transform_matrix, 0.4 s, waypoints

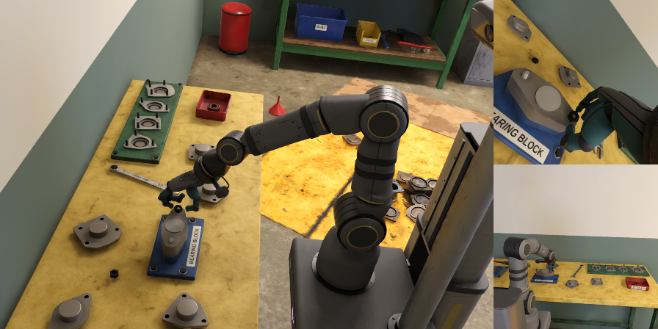R 457 -52 70, 2 0 -100, 100 -6 2, 16, tips 14 20 90, 14 59 91, 5 37 62. Base. Camera 350 812 836, -3 -81 -58, -99 -4 11
matrix: 0.061 0.998 0.023 0.457 0.998 -0.060 -0.004 -0.052 -0.003 0.024 -1.000 0.070; gripper: 0.016; thumb: 0.014 0.020 0.090; index: 0.014 0.059 0.091; middle: 0.005 0.037 0.062
base: 0.000 0.000 0.000

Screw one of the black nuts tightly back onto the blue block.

matrix: -0.634 0.773 0.023 0.461 0.773 0.634 0.022 -0.050 0.002 0.032 -0.999 0.071; thumb: 0.013 0.020 0.090
